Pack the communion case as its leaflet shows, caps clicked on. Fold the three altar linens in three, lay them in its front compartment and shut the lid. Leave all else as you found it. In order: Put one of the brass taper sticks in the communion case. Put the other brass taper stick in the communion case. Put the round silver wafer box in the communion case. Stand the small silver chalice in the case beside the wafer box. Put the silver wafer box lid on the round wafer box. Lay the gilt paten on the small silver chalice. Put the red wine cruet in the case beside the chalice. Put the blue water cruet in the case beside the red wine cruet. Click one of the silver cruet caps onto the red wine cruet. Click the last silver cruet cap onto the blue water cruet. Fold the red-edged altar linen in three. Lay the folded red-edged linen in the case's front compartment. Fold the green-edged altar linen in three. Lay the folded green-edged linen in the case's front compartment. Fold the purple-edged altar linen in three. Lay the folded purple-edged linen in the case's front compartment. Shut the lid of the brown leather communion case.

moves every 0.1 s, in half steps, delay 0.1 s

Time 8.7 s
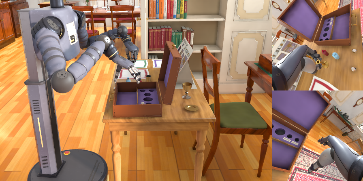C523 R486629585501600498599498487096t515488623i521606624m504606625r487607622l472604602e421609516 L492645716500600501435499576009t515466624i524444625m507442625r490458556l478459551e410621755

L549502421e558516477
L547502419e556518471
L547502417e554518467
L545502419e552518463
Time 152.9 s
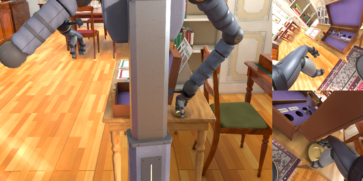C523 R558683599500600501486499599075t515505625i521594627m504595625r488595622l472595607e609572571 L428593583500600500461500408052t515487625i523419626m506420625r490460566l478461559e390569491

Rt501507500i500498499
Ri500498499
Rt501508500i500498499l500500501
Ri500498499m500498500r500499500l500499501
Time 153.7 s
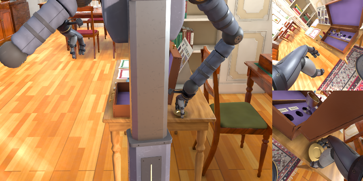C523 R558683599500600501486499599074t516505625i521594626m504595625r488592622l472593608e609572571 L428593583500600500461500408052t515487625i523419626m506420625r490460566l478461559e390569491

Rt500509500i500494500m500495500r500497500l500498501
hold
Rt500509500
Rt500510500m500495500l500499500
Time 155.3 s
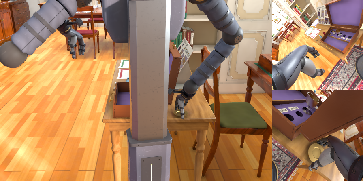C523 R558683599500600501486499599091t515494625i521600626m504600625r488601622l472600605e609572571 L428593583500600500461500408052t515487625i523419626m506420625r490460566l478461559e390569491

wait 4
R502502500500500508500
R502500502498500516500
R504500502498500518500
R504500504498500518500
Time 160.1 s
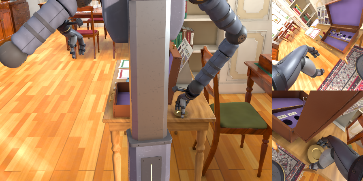C523 R558683600485599499486499599082t516498624i522595625m504595625r488595622l472596606e612571569 L428593583500600500461500408052t515487625i523419626m506420625r490460566l478461559e390569491

hold
Rt499505500i499496500m500496500r500497500l500497501
Rt499506500i499495500m500495500r500496500l500496502
Rt500506500i500495500m500495500r500496500
Rt500501500i501500500m499500500r500494500l500496502
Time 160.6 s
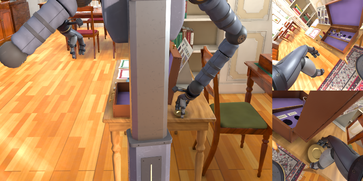C523 R558683600485599499486498599075t515502624i521591625m504592625r488592622l472593608e612571569 L428593583500600500461500408052t515487625i523419626m506420625r490460566l478461559e390569491

Rt500506501i500499500m500499500
Rt500510501i499496501m500498500
Rt500513501i499494501m500496500
Rt500511500
Rr500498500
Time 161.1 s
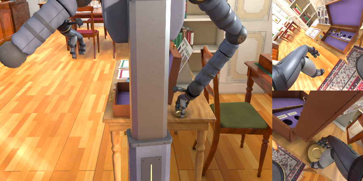C523 R558683600485599499486498599073t515504625i521591626m504593625r487588622l473588610e612571569 L428593583500600500461500408052t515487625i523419626m506420625r490460566l478461559e390569491

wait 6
R500502502
R500498502
R500496504t498511500i500495500
R500496504
R500496502
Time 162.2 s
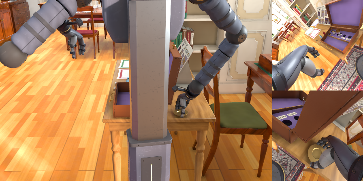C523 R558682600485599499486498599073t515504625i521591626m504593625r487588622l473588610e613570569 L428593583500600500461500408052t515487625i523419626m506420625r490460566l478461559e390569491

R500498502
R500500502
hold
hold
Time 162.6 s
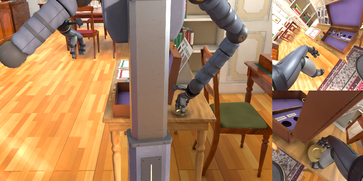C523 R558681601485599499486498599073t514504624i521591626m504593625r487588622l473588610e613570569 L428593583500600500461500408052t515487625i523419626m506420625r490460566l478461559e390569491

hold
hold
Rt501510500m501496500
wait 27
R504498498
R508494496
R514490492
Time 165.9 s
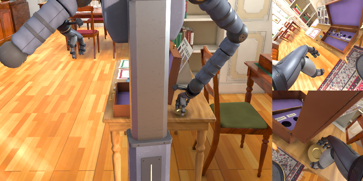C523 R559681600485599499486498599073t515504624i521591626m504593625r487588622l473588610e614569569 L428593583500600500461500408052t515487625i523419626m506420625r490460566l478461559e390569491

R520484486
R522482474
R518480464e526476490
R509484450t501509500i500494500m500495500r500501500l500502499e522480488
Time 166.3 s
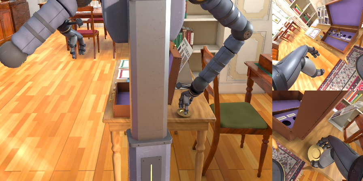C523 R563676595485599499486499599060t515512625i521586626m505589625r487586622l473588610e619565566 L428593583500600500461500408052t515487625i523419626m506420625r490460566l478461559e390569491

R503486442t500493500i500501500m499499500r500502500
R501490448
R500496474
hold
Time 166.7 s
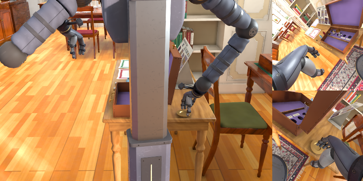C523 R564673585485599500486498599066t515507625i521587626m504588625r487588622l473586610e622563563 L428593583500600500461500408052t515487625i523419626m506420625r490460566l478461559e390569491

hold
R500504502t500493500i500507500m500506500r500507500l499509497
R500504504t500485500i500515500m500514500r500513500l499515494
R500504510
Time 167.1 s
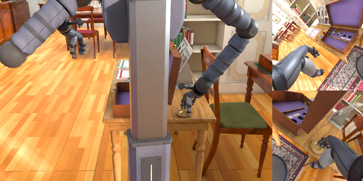C523 R563674585485599499486499599081t515498625i521595626m504595626r487595622l473595607e621563563 L428593583500600500461500408052t515487625i523419626m506420625r490460566l478461559e390569491

R500504514r500508499
R498506518502500500500
R498508522r500502500
R498508526
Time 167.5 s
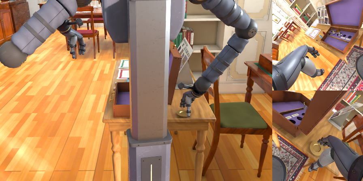C523 R563674589485599500486498599096t515491624i521602625m504602625r487603621l472601604e621564564 L428593583500600500461500408052t515487625i523419626m506420625r490460566l478461559e390569491

R498508528
R498510526502502500500
R498512524
R498516516
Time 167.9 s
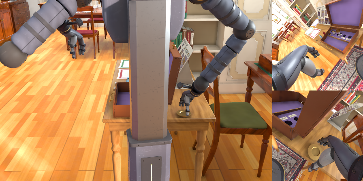C523 R563676595485599501486497599096t515491624i521602625m504602625r487603622l472601604e619565566 L428593583500600500461500408052t515487625i523419626m506420625r490460566l478461559e390569491

R500520510
R500520502
R500516500
R500512500
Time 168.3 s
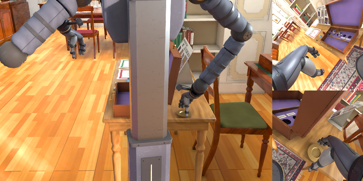C523 R563680596485599501486497599096t515491624i521602625m504602625r487603622l472601604e617568566 L428593583500600500461500408052t515487625i523419626m506420625r490460566l478461559e390569491

R500508500
R500506500
hold
hold
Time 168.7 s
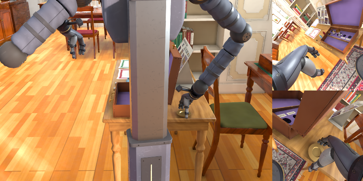C523 R563681596485599501486497599096t515491624i521602625m504602625r487603622l472601604e616568565 L428593583500600500461500408052t515487625i523419626m506420625r490460566l478461559e390569491

hold
R502502502
hold
R500504504
R500506506e498494510
R500506510
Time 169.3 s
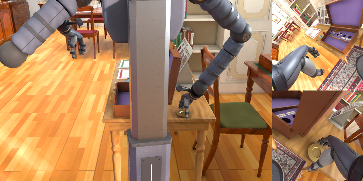C523 R563681597485599501486497599096t515491624i521602625m504602625r487603622l472601604e616568566 L428593583500600500461500408052t515487625i523419626m506420625r490460566l478461559e390569491

R500506510
R498510506
R500512504
R500512500
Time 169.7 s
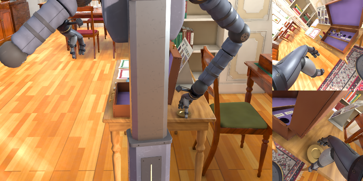C523 R563682599485599501486497599096t515491624i521602625m504602625r487603622l472601604e615569567 L428593583500600500461500408052t515487625i523419626m506420625r490460566l478461559e390569491

R500510498
hold
R500506500
hold
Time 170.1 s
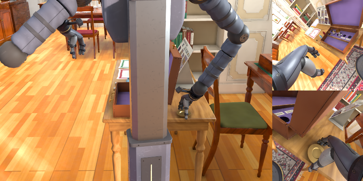C523 R563683599485599501486497599096t515491624i521602625m504602625r487603622l472601604e614570567 L428593583500600500461500408052t515487625i523419626m506420625r490460566l478461559e390569491

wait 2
Rt500509500i500491500m500492500r500492500l500494503
Rt500513500i500488500m500488500r500488500l500491504
Rt500512500i500490500m500488500r500489500l500490504
Rt500502500i500501500m500499500r500494500l500495502
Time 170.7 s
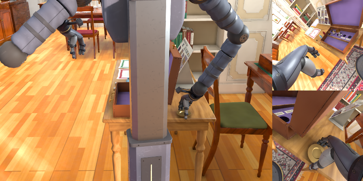C523 R563683599485599501486497599076t515501624i521592626m504593625r487593622l472594607e614570567 L428593583500600500461500408052t515487625i523419626m506420625r490460566l478461559e390569491

Rt500508501i500497500m500499500r500496500l500498501
Rt500515501i500493501m500497500
Rt501517500i500491500m500495500
Rt501516500i500491501m500493500r500499500l500498500
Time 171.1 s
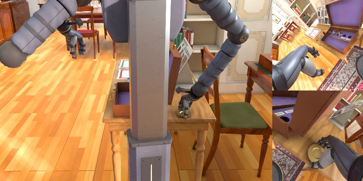C523 R563683599485599501486497599073t515504625i521591626m504593625r487588622l472591609e614570567 L428593583500600500461500408052t515487625i523419626m506420625r490460566l478461559e390569491

Ri499490500r500498500
Rl500499500
hold
hold
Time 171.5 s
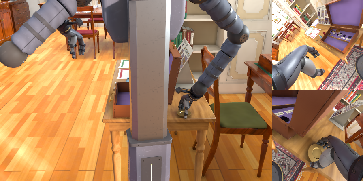C523 R563683599485599501486497599072t516504625i521591626m504592625r487588622l472589609e614570567 L428593583500600500461500408052t515487625i523419626m506420625r490460566l478461559e390569491

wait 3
Rt499516500r500498500
hold
hold
R502502500
R502500500
R500498502
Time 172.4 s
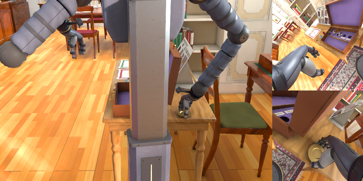C523 R563683599485599501486497599072t515504625i521591626m503592625r487587622l472589609e614570567 L428593583500600500461500408052t515487625i523419626m506420625r490460566l478461559e390569491

R500498504
R502498508
R504500512
R506502516
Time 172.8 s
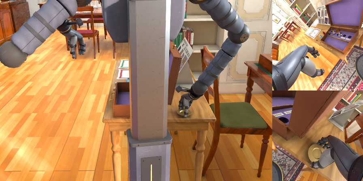C523 R563682600485599501486497599072t515504625i521591626m503592625r487587622l472589609e614569567 L428593583500600500461500408052t515487625i523419626m506420625r490460566l478461559e390569491

R506502516
R504502516
R504502518
R504502518
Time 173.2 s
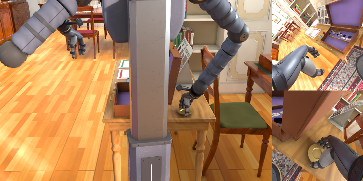C523 R564682604485599501486497599072t515504625i521591626m503592625r487587622l472589609e614569568 L428593583500600500461500408052t515487625i523419626m506420625r490460566l478461559e390569491

R504502518
R504502516
R506502516
R506504516
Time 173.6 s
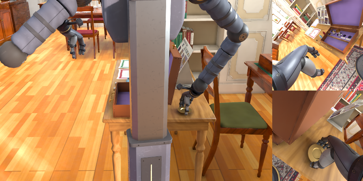C523 R565682608485599501486497599072t515504625i521591626m503592625r487587622l472589609e614568569 L428593583500600500461500408052t515487625i523419626m506420625r490460566l478461559e390569491

R504502516
R504502518
R506502518
R504502516
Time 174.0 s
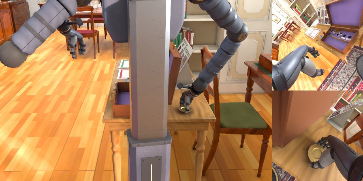C523 R566682611485599501486497599072t515504625i521591626m503592625r487587622l472589609e614568570 L428593583500600500461500408052t515487625i523419626m506420625r490460566l478461559e390569491

R504502516e500492514
R504502516
R504502514
R502502512
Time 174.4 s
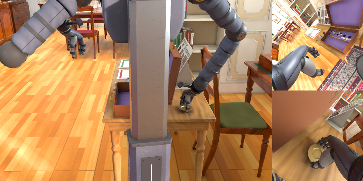C523 R567682615485599501486497599072t515504625i521591626m503592625r487587622l472589609e613568572 L428593583500600500461500408052t515487625i523419626m506420625r490460566l478461559e390569491

R502504510
hold
R502502502
hold
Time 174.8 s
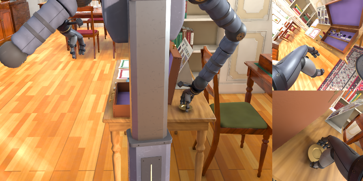C523 R568682616485599501486497599072t515504625i521590626m503592625r487587622l472589609e613568572 L428593583500600500461500408052t515487625i523419626m506420625r490460566l478461559e390569491

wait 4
R508504500
R520504500
R538502502
R554502501
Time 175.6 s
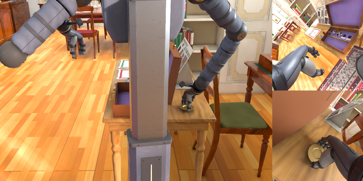C523 R572682616485599501486497599072t515504625i521590626m503592625r487587622l472589609e614567571 L428593583500600500461500408052t515487625i523419626m506420625r490460566l478461559e390569491

R562502501
R558502499
R544502501e516486494
R526502500
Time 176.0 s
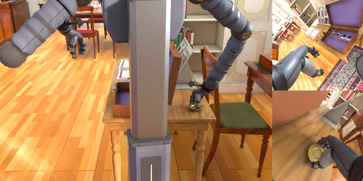C523 R584682616485599501486497599072t515504625i521590626m503592625r487587622l472589609e618566567 L428593583500600500461500408052t515487625i523419626m506420625r490460566l478461559e390569491

R512502502
R504504500
hold
hold
hold
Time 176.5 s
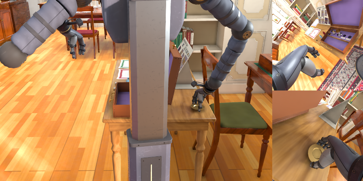C523 R585682616485599501486497599072t515504625i521590626m503592625r487587622l472589609e618565567 L428593583500600500461500408052t515487625i523419626m506420625r490460566l478461559e390569491

R500502476
R501502452
R503502442
R501502446
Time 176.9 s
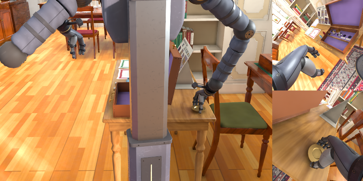C523 R585682608485599501486497599072t515504625i521590626m503592625r487587622l472589609e621564564 L428593583500600500461500408052t515487625i523419626m506420625r490460566l478461559e390569491

R500504468
R500504490
hold
hold
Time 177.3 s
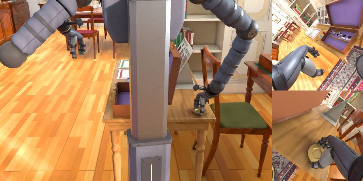C523 R585682604485599501486497599072t515504625i521590626m503592625r487587622l472589609e621564562 L428593583500600500461500408052t515487625i523419626m506420625r490460566l478461559e390569491

hold
hold
R500488500
R500476500
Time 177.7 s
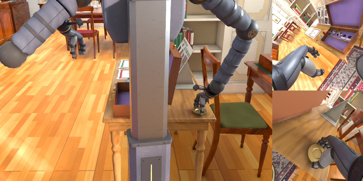C523 R585681604485599501486497599072t515504625i521590626m503592625r487587622l472589609e622563562 L428593583500600500461500408052t515487625i523419626m506420625r490460566l478461559e390569491

R502482502
R500496500
hold
hold
hold
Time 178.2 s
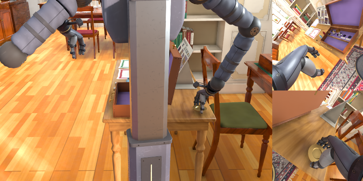C523 R585679604485599501486497599072t515504625i521590626m503592625r487587622l472589609e624561562 L428593583500600500461500408052t515487625i523419626m506420625r490460566l478461559e390569491

R500502500
R498500502
R494498504
R492496504
R490494504e502488512
R486490506e504486512
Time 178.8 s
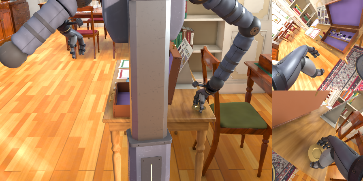C523 R584678604485599501486497599072t515504625i521590626m503592625r487587622l472589609e624560563 L428593583500600500461500408052t515487625i523419626m506420625r490460566l478461559e390569491

R484490508
R484488506
R484488506
R482488508
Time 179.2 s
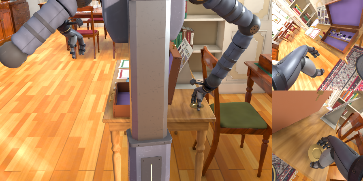C523 R580675606485599501487497599072t515504625i521590626m503592625r487587622l472589609e624559565 L428593583500600500461500408052t515487625i523419626m506420625r490460566l478461559e390569491

R482488508
R484488506
R486488506
R486486504
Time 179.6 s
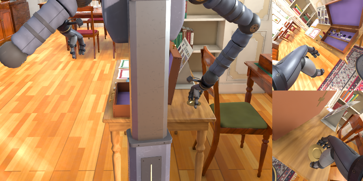C523 R576671608485599501486497599072t515504625i521590626m503592625r487587622l472589609e624558566 L428593583500600500461500408052t515487625i523419626m506420625r490460566l478461559e390569491

R488486504
R490484502
R492482502
R492482502
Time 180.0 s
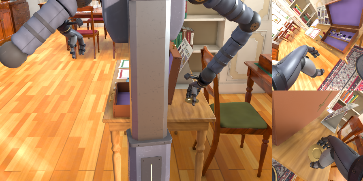C523 R574668608485599501486497599072t515504625i521590626m503592625r487587622l472589609e625555566 L428593583500600500461500408052t515487625i523419626m506420625r490460566l478461559e390569491

R494482500
R496480500
R496480498
R496480498
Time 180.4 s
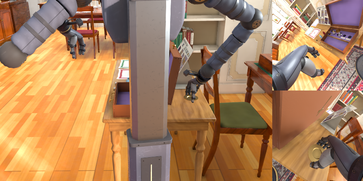C523 R573663608485599501486497599072t515504625i521590626m503592625r487587622l472589609e627552566 L428593583500600500461500408052t515487625i523419626m506420625r490460566l478461559e390569491

R500482498
R500482498
R498486498
R498490498
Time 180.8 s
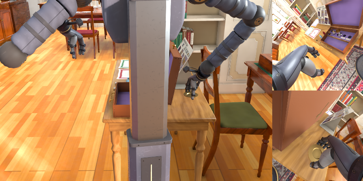C523 R572658608485599501486497599072t515504625i521590626m503592625r487587622l472589609e629549566 L428593583500600500461500408052t515487625i523419626m506420625r490460566l478461559e390569491

R500494500
R500498500e502488506
R500500500
hold
